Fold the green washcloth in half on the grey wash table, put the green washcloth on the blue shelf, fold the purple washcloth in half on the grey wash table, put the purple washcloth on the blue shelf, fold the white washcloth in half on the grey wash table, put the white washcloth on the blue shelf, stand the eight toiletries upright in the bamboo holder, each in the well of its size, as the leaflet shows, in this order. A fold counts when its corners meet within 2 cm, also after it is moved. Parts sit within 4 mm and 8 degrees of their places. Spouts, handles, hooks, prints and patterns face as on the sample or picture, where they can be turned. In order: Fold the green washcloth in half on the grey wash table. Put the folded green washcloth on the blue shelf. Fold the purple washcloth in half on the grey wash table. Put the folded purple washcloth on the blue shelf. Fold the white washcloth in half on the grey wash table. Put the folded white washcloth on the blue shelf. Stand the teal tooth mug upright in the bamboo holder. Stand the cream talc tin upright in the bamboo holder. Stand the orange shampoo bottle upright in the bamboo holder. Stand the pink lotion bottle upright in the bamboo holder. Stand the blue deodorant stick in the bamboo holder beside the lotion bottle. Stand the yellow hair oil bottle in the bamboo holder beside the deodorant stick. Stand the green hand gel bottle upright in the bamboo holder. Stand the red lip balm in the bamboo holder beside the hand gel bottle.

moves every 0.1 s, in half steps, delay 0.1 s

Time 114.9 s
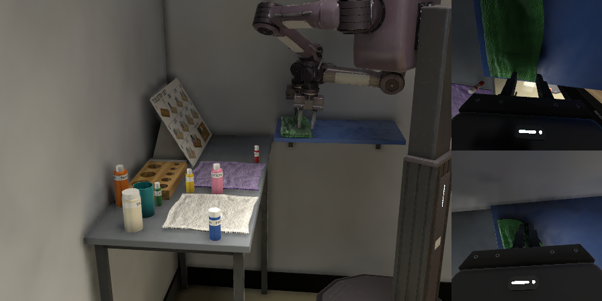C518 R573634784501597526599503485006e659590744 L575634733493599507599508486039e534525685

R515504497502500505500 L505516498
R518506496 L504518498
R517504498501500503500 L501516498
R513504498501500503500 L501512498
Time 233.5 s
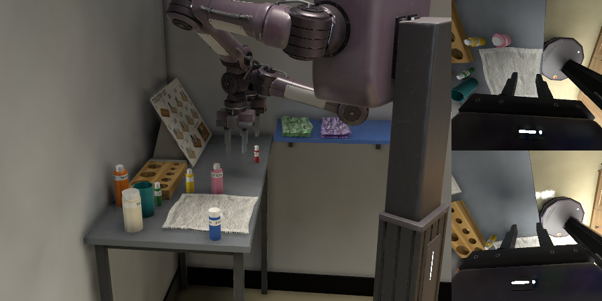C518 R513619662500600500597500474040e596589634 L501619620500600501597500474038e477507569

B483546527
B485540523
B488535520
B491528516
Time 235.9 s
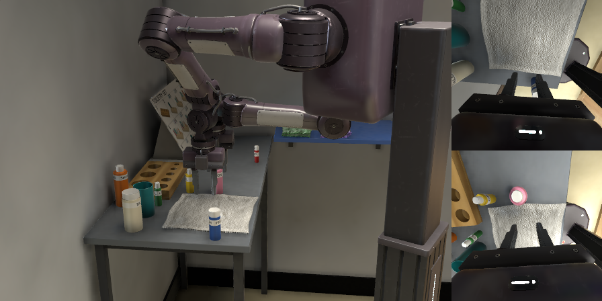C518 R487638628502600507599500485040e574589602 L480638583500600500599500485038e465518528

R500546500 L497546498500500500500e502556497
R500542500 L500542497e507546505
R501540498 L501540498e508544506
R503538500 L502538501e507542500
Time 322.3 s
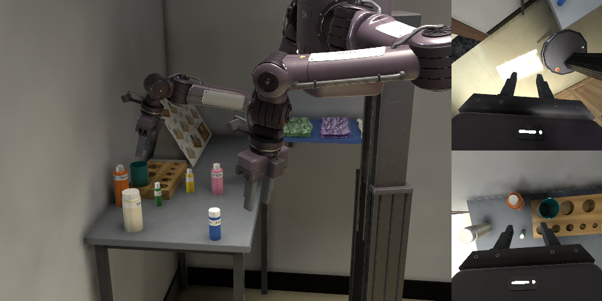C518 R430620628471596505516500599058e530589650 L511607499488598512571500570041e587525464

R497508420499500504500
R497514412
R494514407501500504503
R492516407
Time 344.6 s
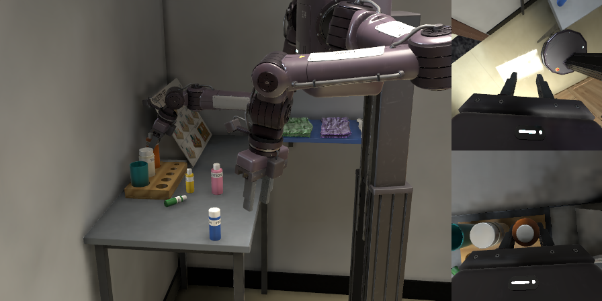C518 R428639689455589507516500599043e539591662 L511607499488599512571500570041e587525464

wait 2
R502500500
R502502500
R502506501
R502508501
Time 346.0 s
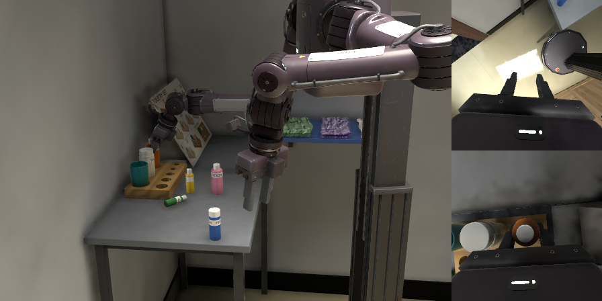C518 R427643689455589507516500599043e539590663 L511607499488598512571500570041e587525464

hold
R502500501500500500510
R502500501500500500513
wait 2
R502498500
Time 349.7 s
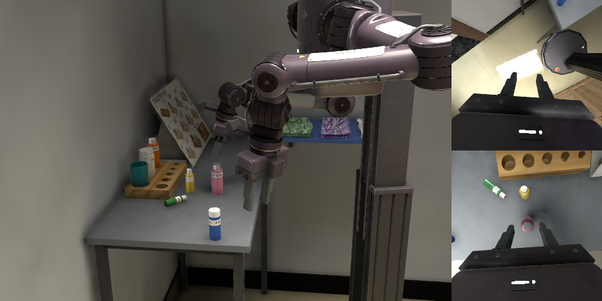C518 R486631644474596505516499599053e588589658 L511607499488598512571500570041e586525464

hold
hold
hold
R501500504
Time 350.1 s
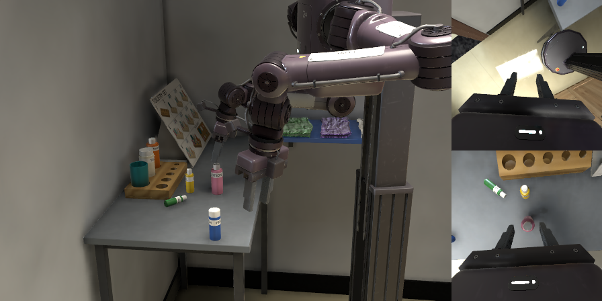C518 R486631644474597504515500599053e588589658 L511607499488598512571500570041e586525464

hold
hold
hold
R500506502
R500516502
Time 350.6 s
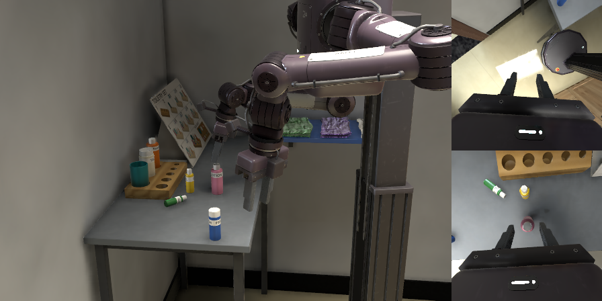C518 R486632644474597504515500599053e588589658 L511607499488598512571500570041e586525464

R501526504
R503536503
R502544501
R500546502
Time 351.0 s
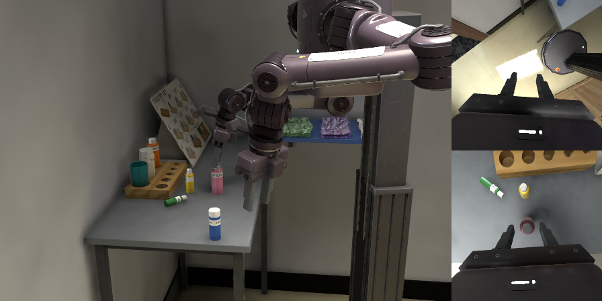C518 R486638644474597504515500599053e587588664 L511607499488598512571500570041e586525464

R500544502
R501538504
R503528503
R502518501
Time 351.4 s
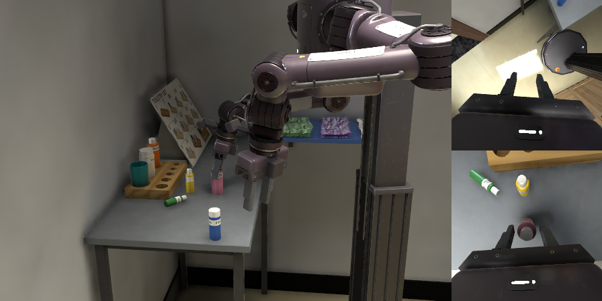C518 R486647644474597504515500599053e585587670 L511607499488598512571500570041e586525464

hold
hold
hold
hold
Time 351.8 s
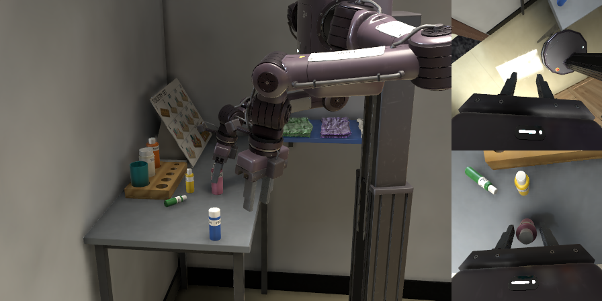C518 R486649644474597504515500599053e585587671 L511607499488598512571500570041e586525464

R502500501500500500493
hold
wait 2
R500498502500500500493
hold
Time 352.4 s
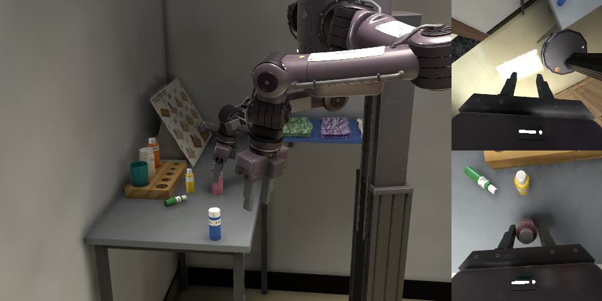C518 R486649644474597505515499599041e585587671 L511607499488598512571500570041e586525464

R500500502498500500493
hold
R502500501500500500493
hold
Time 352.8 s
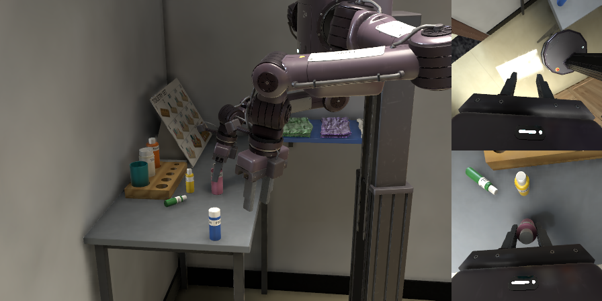C518 R486649644474597504515500599037e585587670 L511607499488598512571500570041e586525464

R502500501500500500493
R502500501500500500504
hold
hold
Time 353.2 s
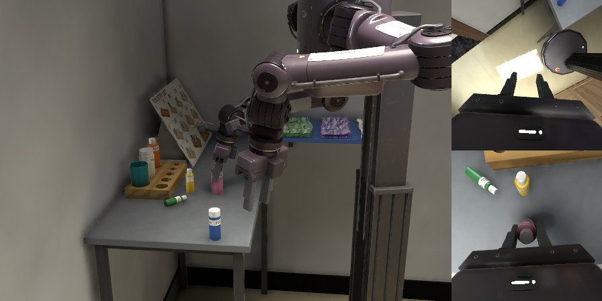C518 R486649644474596504515500599036e585587671 L511607499488598512571500570041e586525464

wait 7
R502498500
R502492500
R500484500
R500480500
R500480500
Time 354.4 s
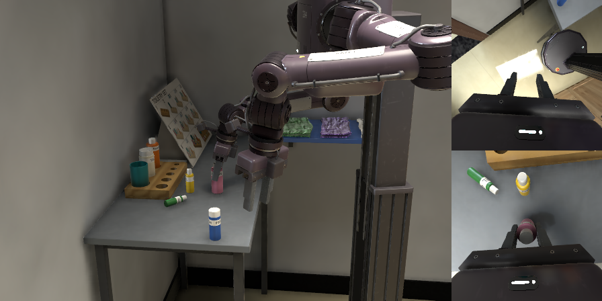C518 R486648644474597504515500599036e585587670 L511607499488598512571500570041e586525464

R500480500
R500484500
R500488502
hold
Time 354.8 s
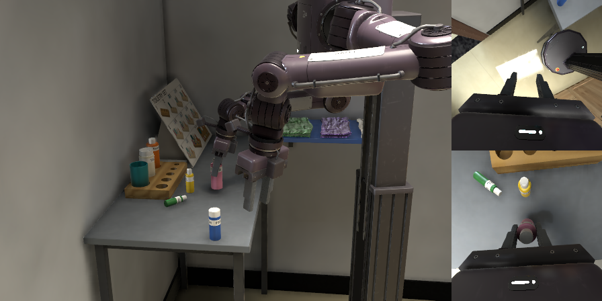C518 R486644644474597504515500599036e586587667 L511607499488598512571500570041e586525464

R500498502
hold
hold
R495488497
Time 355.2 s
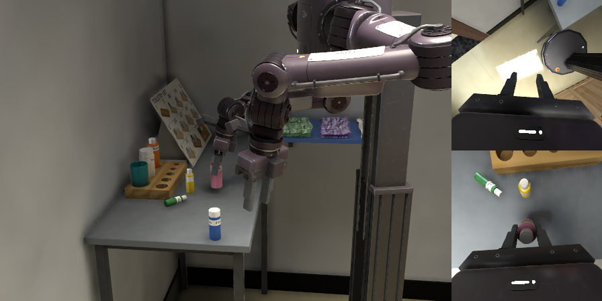C518 R486643644474597504515500599036e586588667 L511607499488598512571500570041e586525464

R487474491
R478460485
R471452482
R464450480
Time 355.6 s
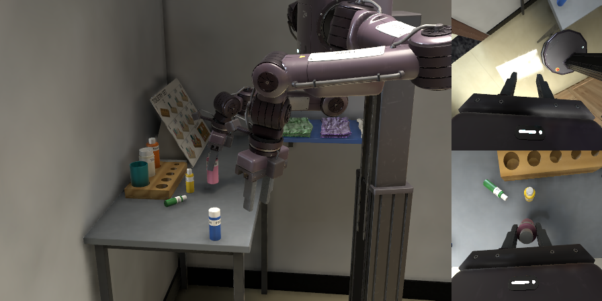C518 R482637641474597504515500599036e583589664 L511607499488598512571500570041e586525464

R460454481
R458468488
R457480494
R454490497
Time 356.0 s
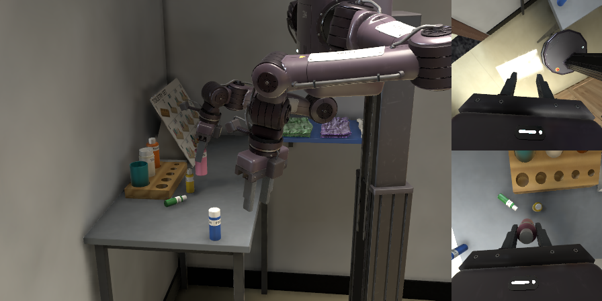C518 R472629637474597504515500599036e573593657 L511607499488598512571500570041e586525464

R449494500
R443494504
R441494504
R444496506
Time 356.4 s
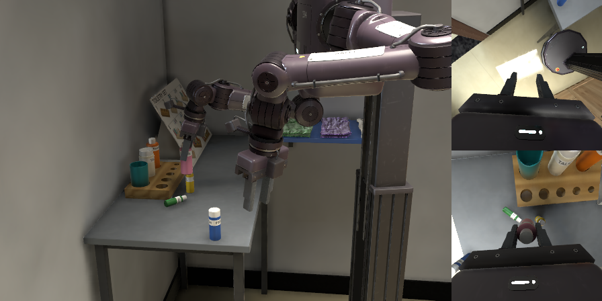C518 R460627637474597504515500599036e561595653 L511607499488598512571500570041e586525464

R449498510
R452502514
R454508515
R457514517
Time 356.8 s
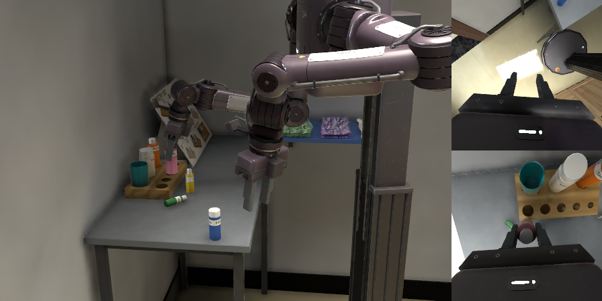C518 R447628639474597504515500599036e548594652 L511607499488598512571500570041e586525464

R463518515
R476520510
R489520507
R497520503
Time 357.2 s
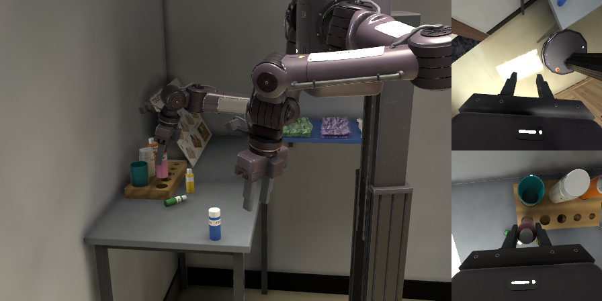C518 R441633641474597504515500599036e543593653 L511607499488599512571500570041e586525464

R499520502
R500520502
R500518502
R500516502
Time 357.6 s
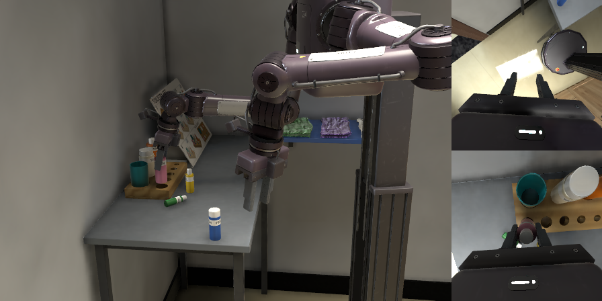C518 R440638641474597504515500599036e543593655 L511607499488598512571500570041e586525464

R500510502
hold
hold
hold
hold
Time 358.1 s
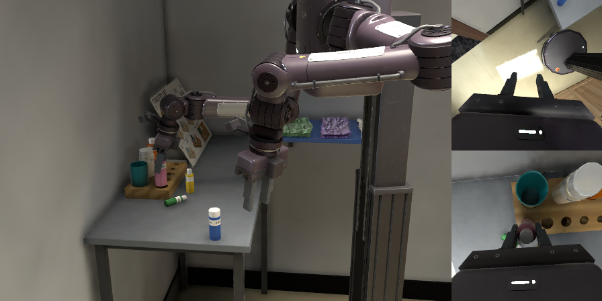C518 R440639641474597504515500599036e543593655 L511607499488598512571500570041e586525464

R503500503
hold
R500502502
R500502502
R502504501
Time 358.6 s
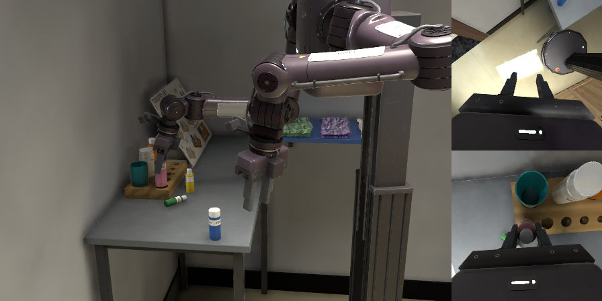C518 R440640641474597504515500599036e543593655 L511607499488598512571500570041e586525464

R502504501
R503506503
R501508504
R502508501
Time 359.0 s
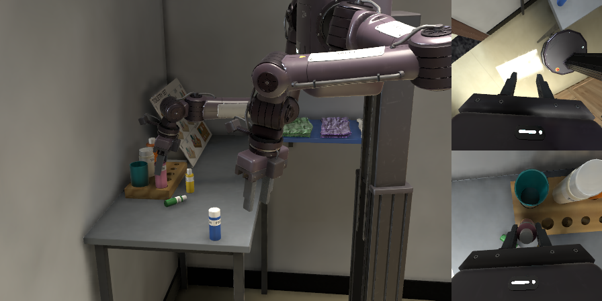C518 R440641642474597504515500599036e543593656 L511607499488598512571500570041e586525464

hold
R502500501
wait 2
R502502501e494498508
R502504501
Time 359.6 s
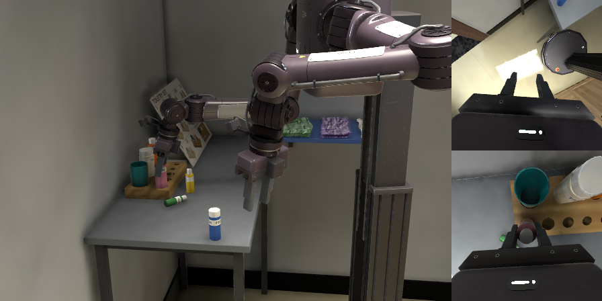C518 R440642641474597504515500599036e543592657 L511607499488598512571500570041e586525464

R500506502
R500508502
R502510501
R502512501
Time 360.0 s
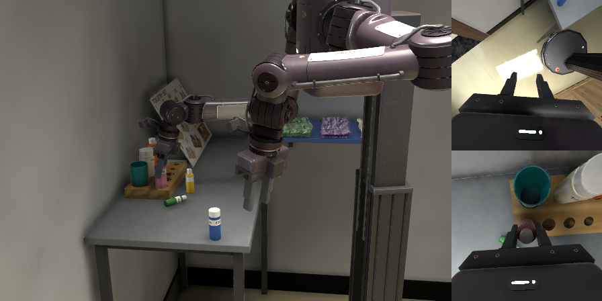C518 R440644641474597504515500599036e542592657 L511607499488598512571500570041e586525464

R503512503
R503510503
R502508501
R502504501
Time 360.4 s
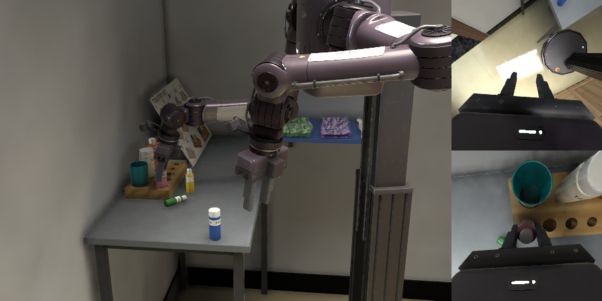C518 R440647642474597504515500599036e542592658 L511607499488598512571500570041e586525464

R502504501
hold
hold
R500502502500500500510
R500502502500500500512
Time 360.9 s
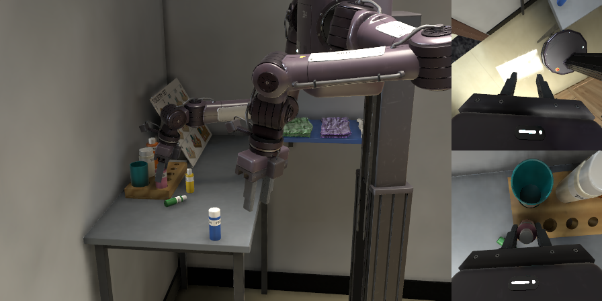C518 R440647641474596504515500599036e542592658 L511607499488598512571500570041e586525464

hold
hold
R502498501
hold
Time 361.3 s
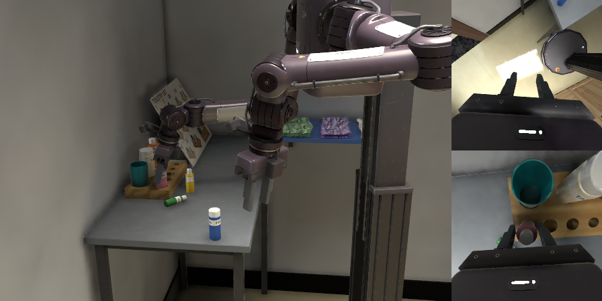C518 R440648641474597504515500599048e542592658 L511607499488599512571500570041e586525464

hold
hold
hold
R504490501
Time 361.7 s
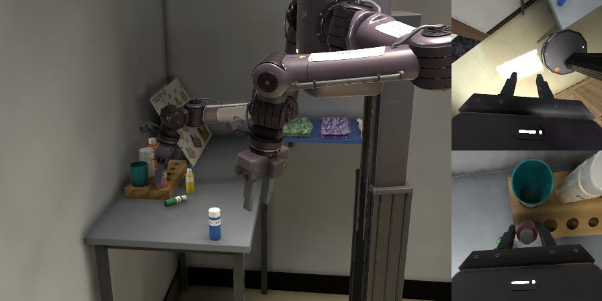C518 R440648641474596504515500599048e542592658 L511607499488598512571500570041e586525464

R509478502
R513466501
R516458500
R518454498
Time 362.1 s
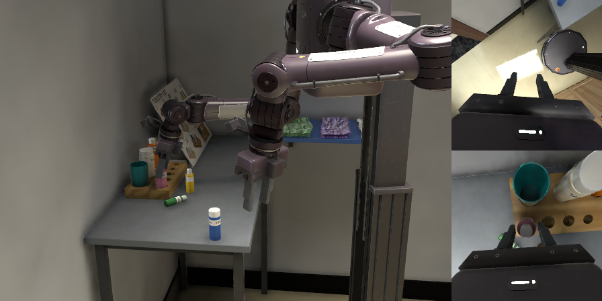C518 R442642641474596504515500599048e544593657 L511607499488598512571500570041e586525464

R522456497
R523462494
R524472490
R528478479500498498500
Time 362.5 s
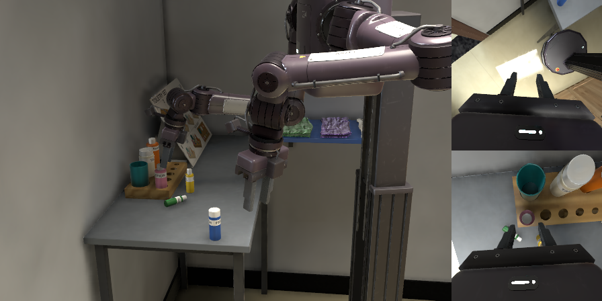C518 R446633640474596504515500599048e547594654 L511607499488598512571500570041e586525464

R533480465500494498500
R535480450500492500500
R538482437500490500500
R541484430500490500500
